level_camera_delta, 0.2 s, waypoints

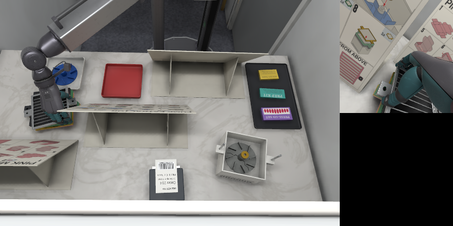R -372 825 365, 13 99 9, 11 7 -99, 84, tips 16 -4 123, 22 94 122, 4 95 123, -12 99 120, -28 89 104. Base. Camera 902, 2 92 40, 100 -3 0

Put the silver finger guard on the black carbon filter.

R500500500500500500486t500509500i499496500m500498500r499499501l500501500 B500500500
